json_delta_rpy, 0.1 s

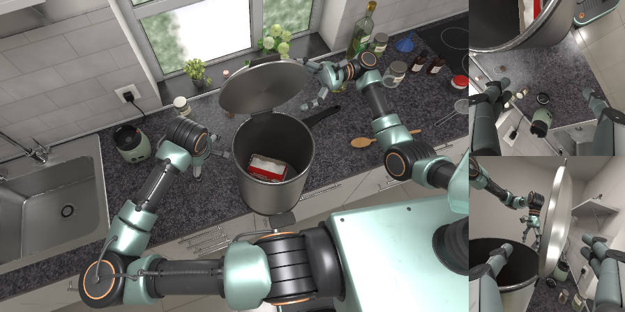R 550 88 443, -28 95 16, 90 20 39, 109, tips 0 -64 146, 12 63 147, -12 62 147. L 427 376 336, 24 -4 -97, -86 46 -23, 114, tips 0 66 146, 12 -65 147, -12 -64 147. Camera 32 281 1088, 46 2 -89, -14 -99 -9

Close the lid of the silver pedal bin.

{"right": {"position": {"x": -5.6, "y": -0.6, "z": -1.0}, "rotation": {"roll": 1.0, "pitch": -3.7, "yaw": 0.1}}, "left": {"position": {"x": -2.8, "y": 7.1, "z": -22.4}, "rotation": {"roll": 2.7, "pitch": -0.2, "yaw": -2.1}}}
